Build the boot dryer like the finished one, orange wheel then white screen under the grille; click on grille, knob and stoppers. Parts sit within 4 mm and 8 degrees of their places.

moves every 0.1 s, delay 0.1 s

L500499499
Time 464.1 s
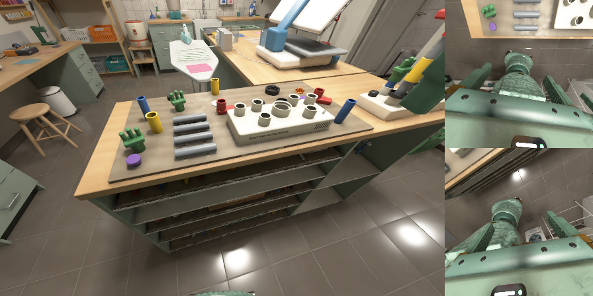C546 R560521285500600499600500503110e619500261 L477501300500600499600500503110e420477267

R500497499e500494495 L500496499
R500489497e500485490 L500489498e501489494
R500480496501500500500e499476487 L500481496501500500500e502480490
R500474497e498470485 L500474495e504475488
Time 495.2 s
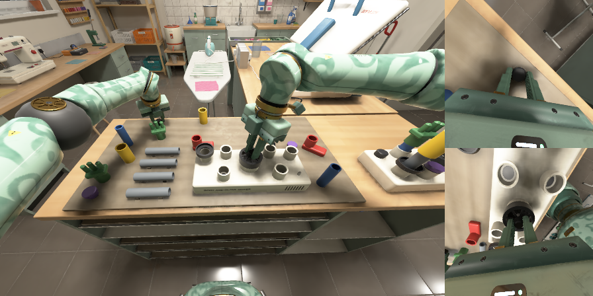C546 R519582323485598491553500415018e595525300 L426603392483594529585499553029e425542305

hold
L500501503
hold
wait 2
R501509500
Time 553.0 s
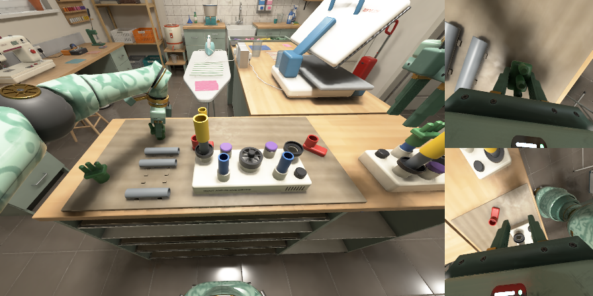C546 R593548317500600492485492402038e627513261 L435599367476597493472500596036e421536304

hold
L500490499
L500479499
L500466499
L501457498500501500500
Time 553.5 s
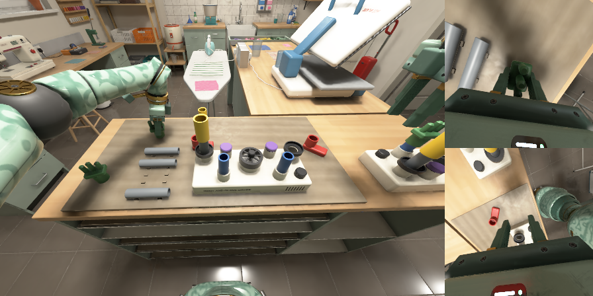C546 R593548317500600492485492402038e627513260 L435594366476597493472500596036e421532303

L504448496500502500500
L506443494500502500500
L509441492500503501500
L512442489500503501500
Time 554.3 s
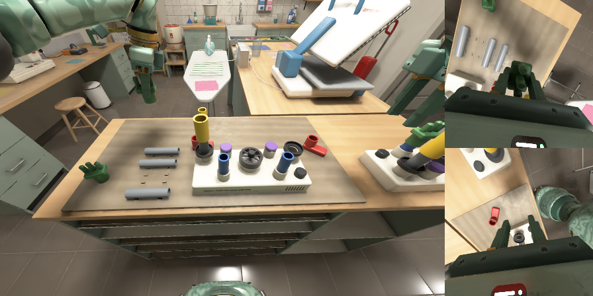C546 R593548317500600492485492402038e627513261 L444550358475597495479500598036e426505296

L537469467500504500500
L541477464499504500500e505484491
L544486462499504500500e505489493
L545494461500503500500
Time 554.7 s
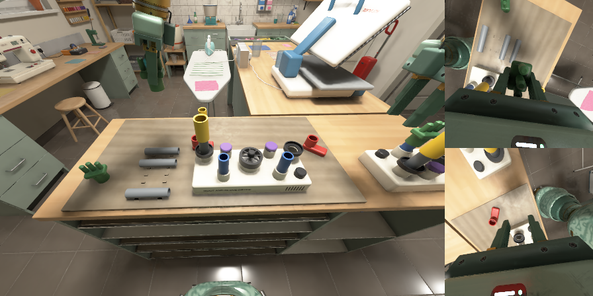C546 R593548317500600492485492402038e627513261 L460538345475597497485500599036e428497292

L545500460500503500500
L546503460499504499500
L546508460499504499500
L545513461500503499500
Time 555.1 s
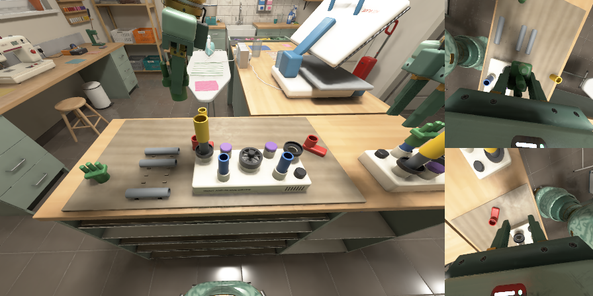C546 R593548317500600492485492402038e627513261 L479538328474597498491500600036e433496291

L542521463500503500500
L538528466500503499500
L530534474499502499500e514528516
L520536483499502499500e510528515
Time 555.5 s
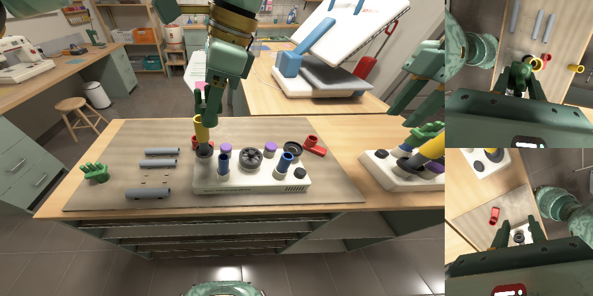C546 R593548317500600492485492402038e626513261 L495547314474596500495499600036e440502296

L511532491e506524512
L505524495
L502513497
hold
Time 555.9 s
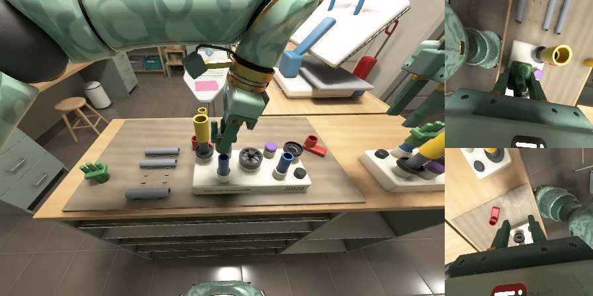C546 R593549317500600492485492402038e627513261 L499559310474597499496500600036e442510300

L500500500
hold
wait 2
L499505500500501499500
L499510500
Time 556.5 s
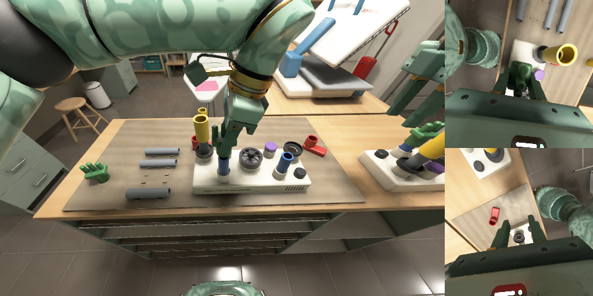C546 R593549317500600492485492402038e627513261 L499561310475597499497500600036e442511300

L499512500500501499500
L500511500
L500511499
L500511499
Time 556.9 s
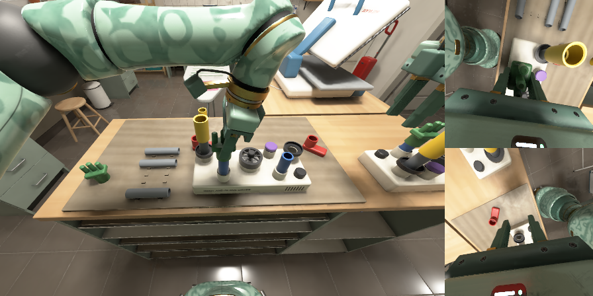C546 R593549317500600492485492402038e627513261 L499566310475597499497500600036e441514301

L500513499
L500515499
L500515499
L500512499
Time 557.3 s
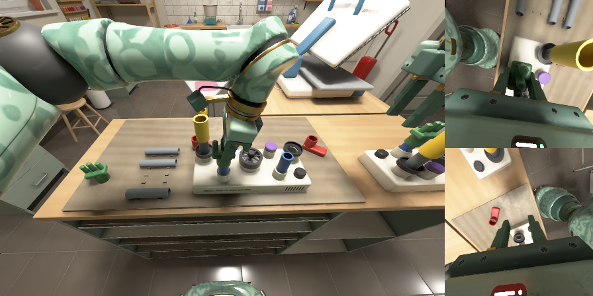C546 R593549317500600492485492402038e627513261 L499571310475597500497500600036e441518303

hold
L499509500
hold
L499508499
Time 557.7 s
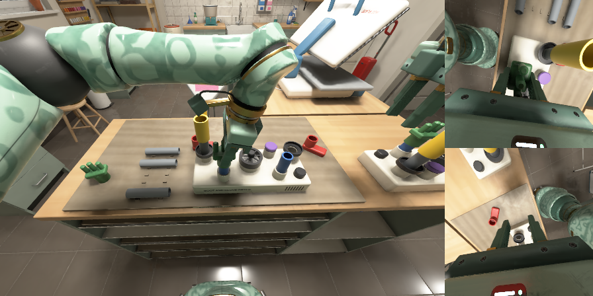C546 R593549318500600492485492402038e627514261 L499572311475597501497499600036e441518303

L499507499
L499504499
L499501499
L499499500498500500500
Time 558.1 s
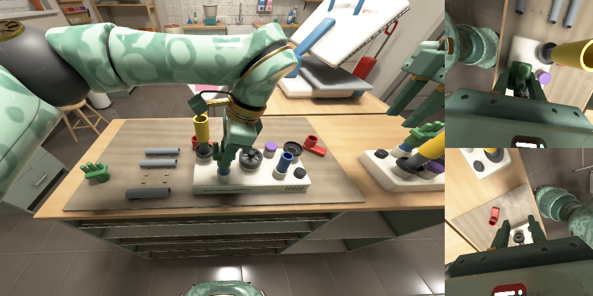C546 R593549317500600492485492402038e627513261 L499572310475597500497499600036e441518303

L500497500
hold
L500498499
hold
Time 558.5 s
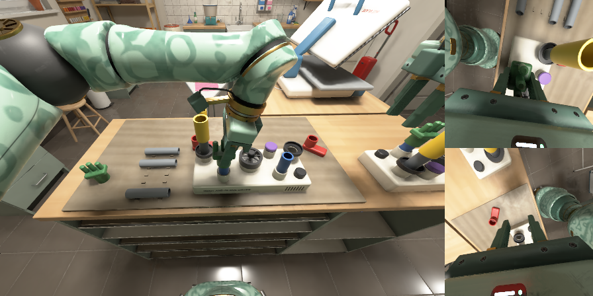C546 R593549317500600492485492402038e627513261 L499571310475597499497501600036e441518303

hold
hold
hold
L500502499
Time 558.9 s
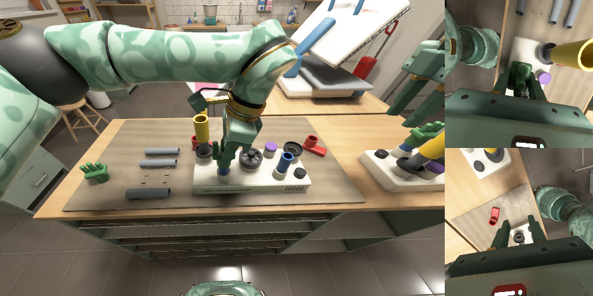C546 R593549317500600492485492402038e627513261 L499571310475597499497501600036e441518302

L500505499
L500507499
L499508500
L499508500
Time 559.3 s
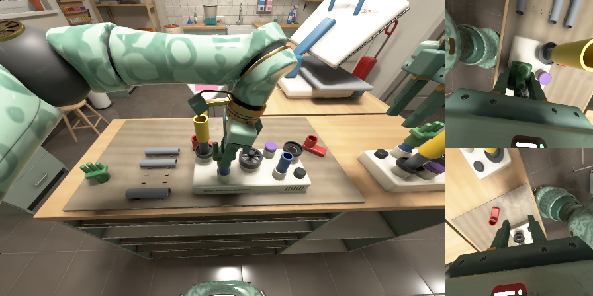C546 R593549318500600492485492402038e627513261 L500572311475597500497499600036e441518303

hold
hold
L499503499
L499498499
L499497500
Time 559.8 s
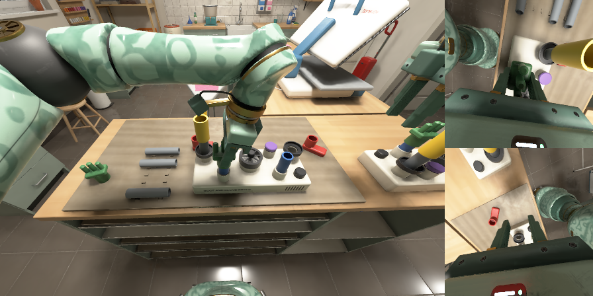C546 R593549317500600492485492402038e627513261 L499572310475597499497500600036e441518303

hold
hold
hold
L500502499
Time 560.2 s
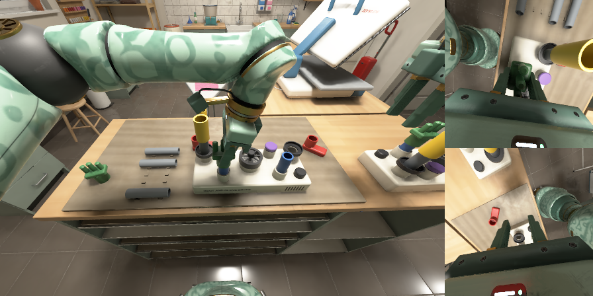C546 R593548317500600492485492402038e627513261 L499571310475597499497501600036e441518303

L500505499
L500506499
L500507499
L499507500
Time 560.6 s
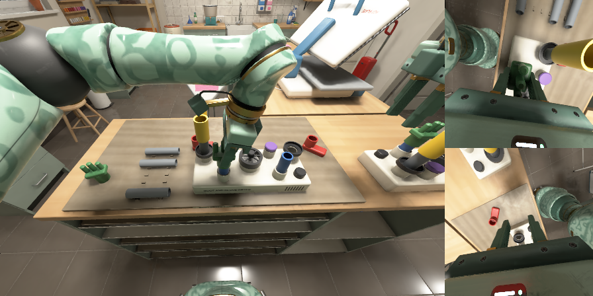C546 R593549318500600492485492402038e627513261 L500572311475597500497500600036e441518303

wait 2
L499507499
L499506499
L499502499
L499498499
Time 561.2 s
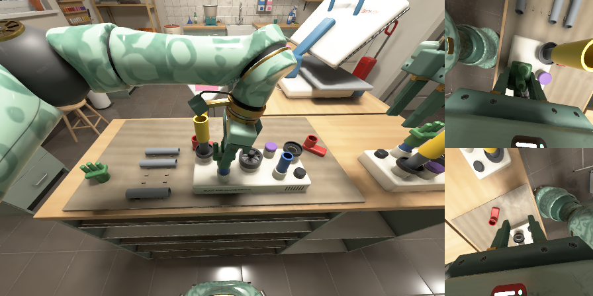C546 R593549317500600492485492402038e627513261 L499572310475597500497500600036e441518303

hold
L500498500
hold
hold
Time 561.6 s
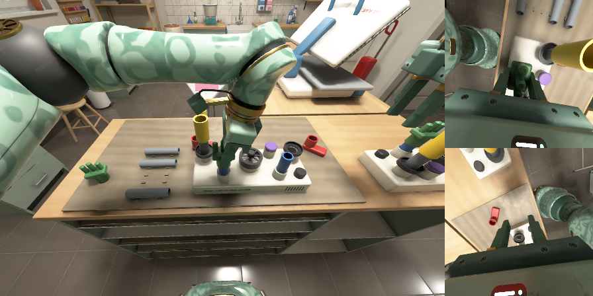C546 R593548317500600492485492402038e627513261 L499571310475597499497501600036e441518303

L500499499
L500498499
L499491499e498497499
L499484500e499494498
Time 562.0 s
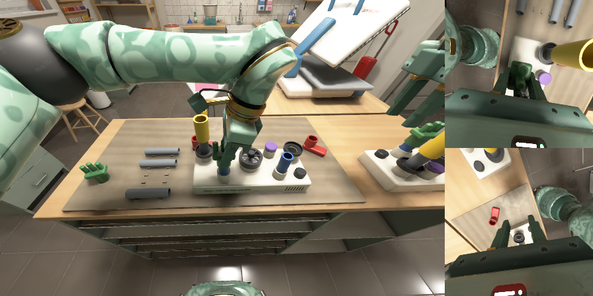C546 R593549317500600492485492402038e627513261 L499571310475597499497501600036e441517302

L500479500
L500477500
L500480499
L500485499
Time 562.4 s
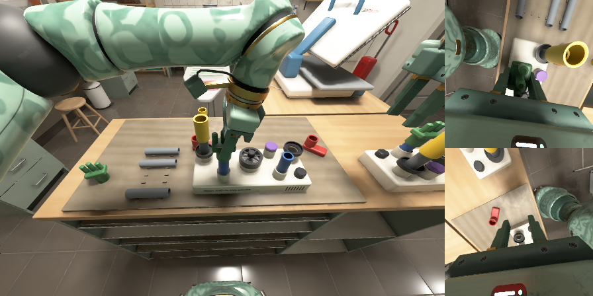C546 R593548317500600492485492402038e626513261 L499562310475597499497501600036e441512300

L500491499
hold
hold
hold
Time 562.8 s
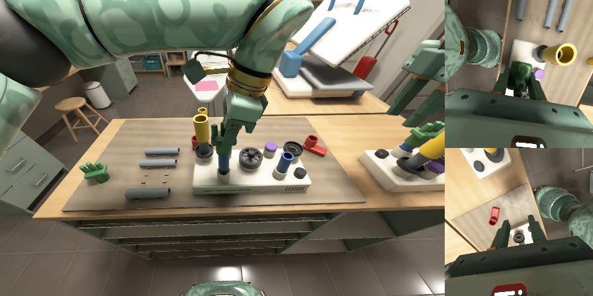C546 R593548317500600492485492402038e627513261 L499559310475597499497501600036e441510300

hold
hold
L500503500
L500507499501500501500
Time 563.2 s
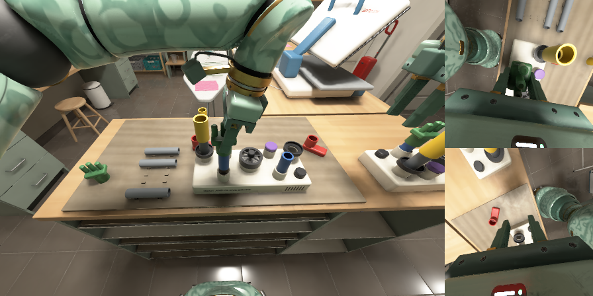C546 R593548317500600492485492402038e627513261 L499559310475597499497501600036e441510300

L500509499
L500508499
L500507499
L500508500
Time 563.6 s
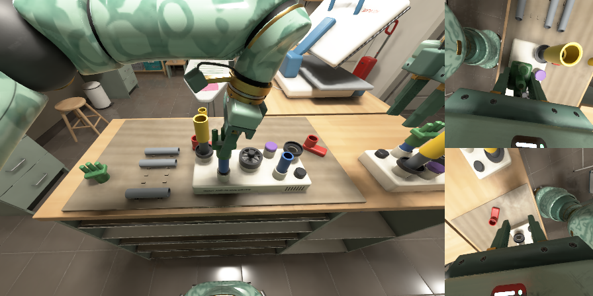C546 R593548317500600492485492402038e627513261 L499563310474597499497500600036e441513301

L500509500
L500510499
L499512499
L499512499
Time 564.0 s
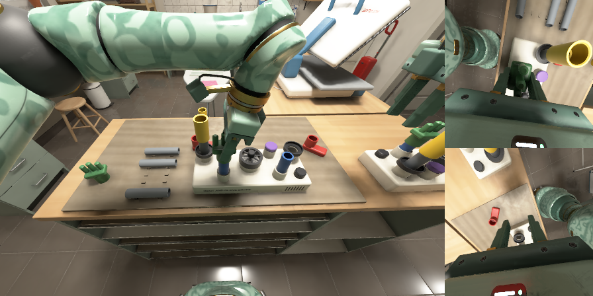C546 R593548317500600492485492402038e627513261 L499567310474597499497500600036e441516302

L500511499
L500509499
L499506500498500500500
L498503501496500499500
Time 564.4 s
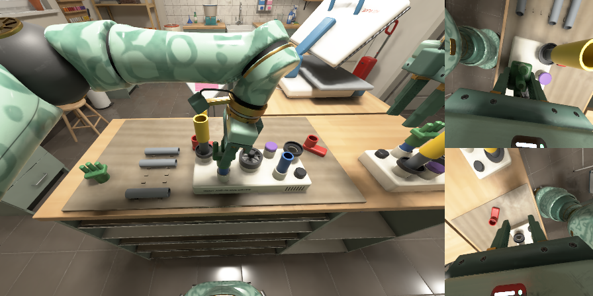C546 R593548317500600492485492402038e627513261 L499572310474597499497500600036e441518303

L499503501496500499500
L499503500
L500503499501500500500
L500503498502500501500
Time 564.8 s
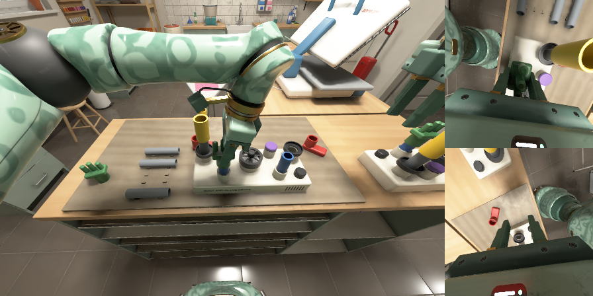C546 R593548317500600492485492402038e627513261 L499572311475597496497503600036e441518303

L500503498502500501500
hold
hold
hold
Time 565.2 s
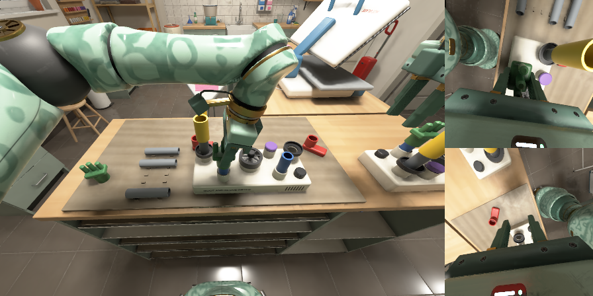C546 R593548317500600492485492402038e627513261 L499572310475597499497500600036e441518303

L499503500499500500490
L499503500498500499500
L499503500497500499500
L499504500496500498500
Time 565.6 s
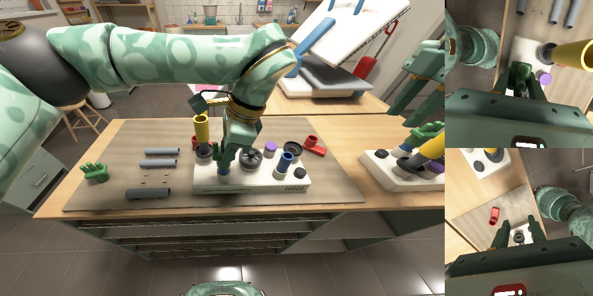C546 R593548317500600492485492402038e627513261 L499572310475597498497501600036e441518303

L499504500496500498500
L499504500496500498500
L499504499497495499500
L499504499497489499500
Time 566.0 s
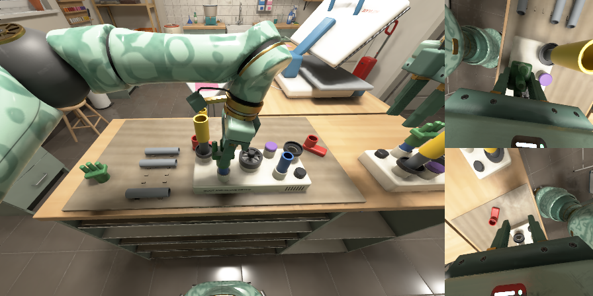C546 R593548317500600492485492402038e627513261 L499572311477597495496505600036e440519303

L499504499498487499500
L500500499499491500500
L500500499500501500500
L500500499500511500500
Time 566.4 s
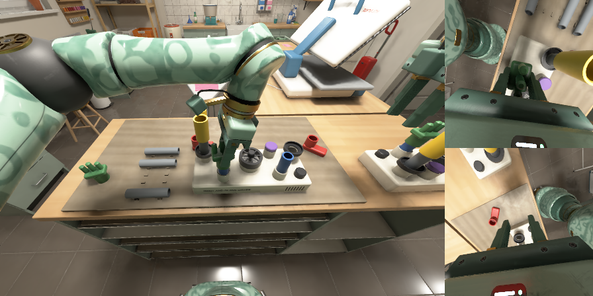C546 R593548317500600492485492402038e627513261 L499573310478597489482507598036e439521303

L500499499500516499500e501499500
L499499500500517499500
L499499500500516499500
L500499500500513499500
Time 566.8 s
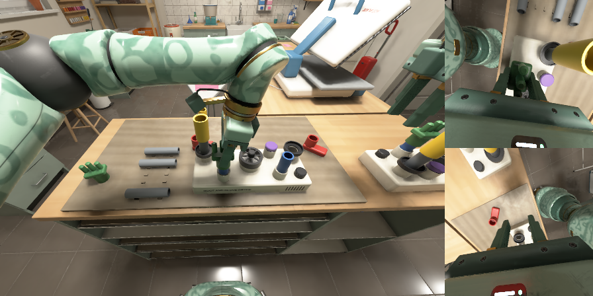C546 R593548317500600492485492402038e626513260 L499572310477597495504506600036e439519303

L500499500500503499500
L500499499501493500500
L500499499502489501500
L500499499503490502500
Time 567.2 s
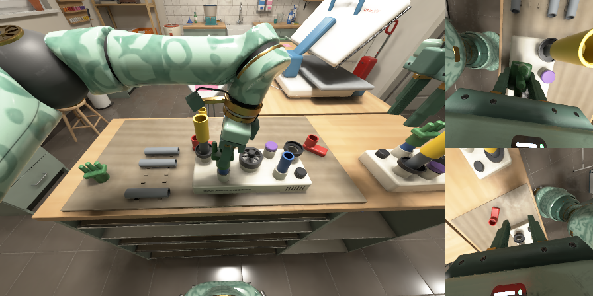C546 R593548317500600492485492402038e627513260 L499572310477597496505505600036e440519303

L500499499503494502500
L500500498503498502500
hold
hold
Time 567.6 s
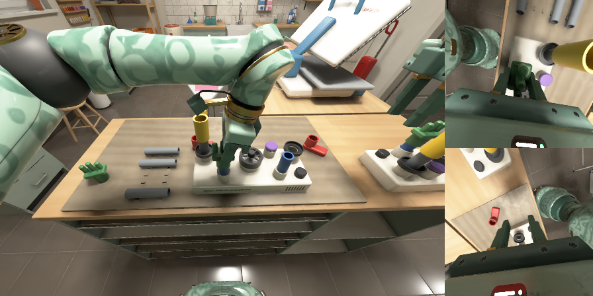C546 R593548317500600492485492402038e627513260 L499572310475597498498501600036e441519303

L500499500
hold
hold
hold
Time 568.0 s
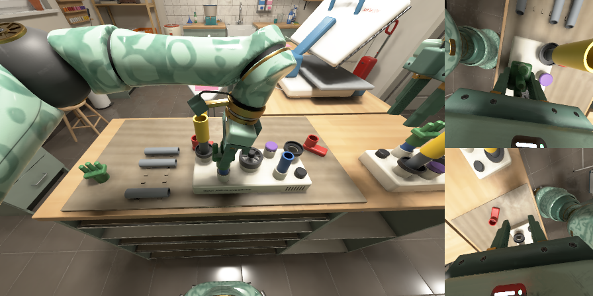C546 R593548317500600492485492402038e627513260 L499572310475597498498501600036e441519303

L500502499
L500503499
L500503499
hold
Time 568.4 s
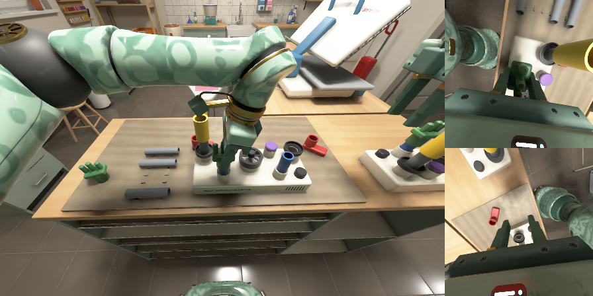C546 R593548317500600492485492402038e627513261 L499572310475597499498501600036e441519303

hold
L499503500500500500511
hold
hold
L500500499
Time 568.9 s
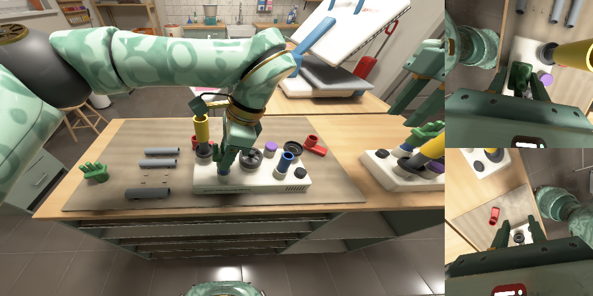C546 R593548317500600492485492402038e626513260 L499573310475597499498501600047e441519303

hold
hold
hold
hold
L501494500
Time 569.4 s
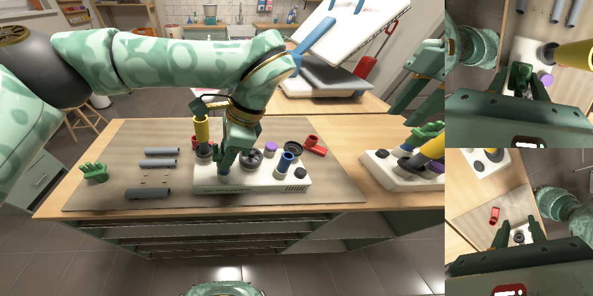C546 R593548317500600492485492402038e627513260 L499573310475597499498501600047e441519303

L504484500
L504476500500500499500
L500470499500500498500
L485473497500499494495
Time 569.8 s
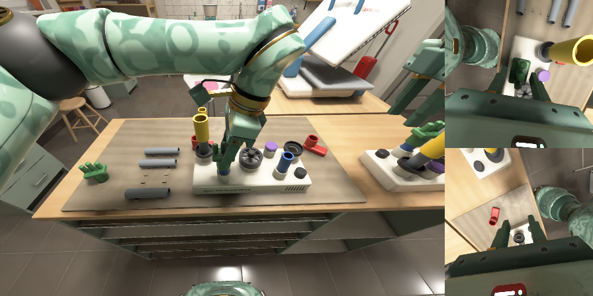C546 R593548317500600492485492402038e626513261 L500565310476597499498501600047e441513301

L465483494500500489500e445506500
L448492492500500483500
L439496491500500479500
L437500490500500476500
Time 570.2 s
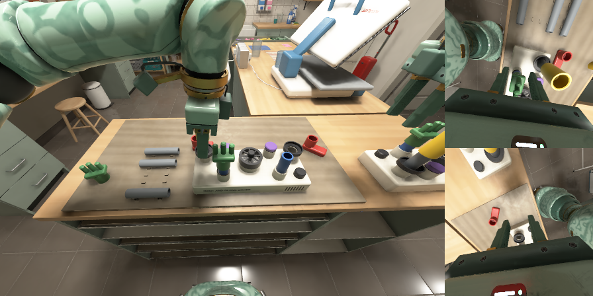C546 R593549317500600492485492402038e627513261 L482560308498600499498500600042e413520299

L438502490500500474500
L440509490500500473500
L442519490500500473500
L449532491500500473500
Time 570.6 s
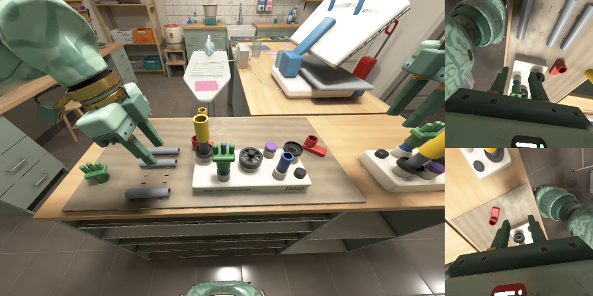C546 R593548317500600492485492402038e627513261 L457564304536593501498500600042e376539275

L459543492500500475500
L471549494500499478500
L483549496500499483500
L492543498501499487500
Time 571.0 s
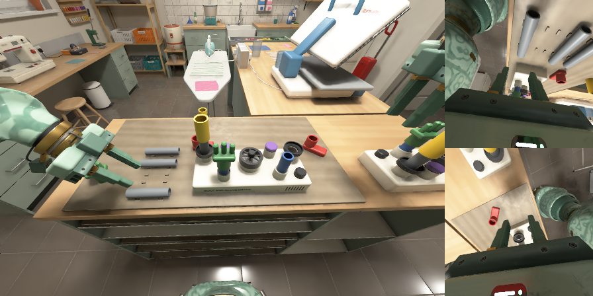C546 R593548317500600492485492402038e627513261 L444583302564577501497501600042e362548246

L498532499501500492500
L499520500500500495500
L500508500
hold
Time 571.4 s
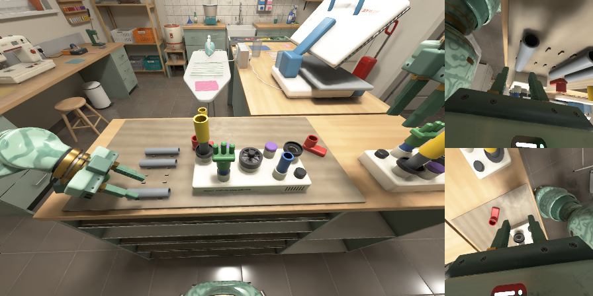C546 R593548317500600492485492402038e627513261 L443592302571570502497500600042e362549242

hold
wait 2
L501500500
hold
hold
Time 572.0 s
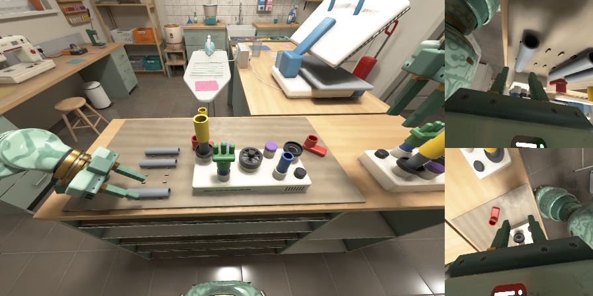C546 R593548317500600492485492402038e627513261 L444592302571571502497500600042e362549242

hold
L498506501
L497512503
L498517503
L499519501
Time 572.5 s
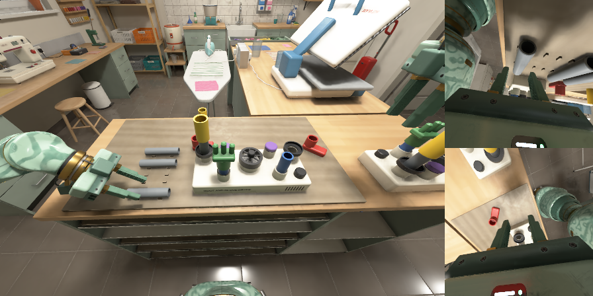C546 R593548317500600492485492402038e627513261 L443596303571571502497500600042e362551243

L500516500
L500512499
L500506499
hold
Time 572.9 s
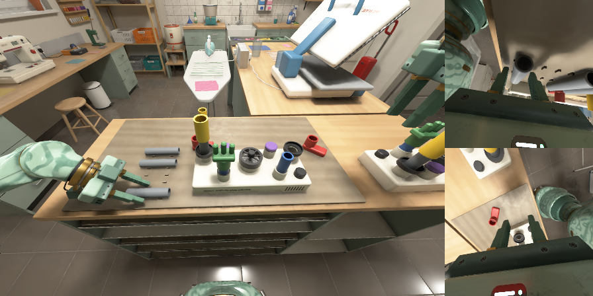C546 R593548317500600492485492402038e627513261 L443602303571571502497500600042e362552243

hold
L500499499500500500480
hold
hold
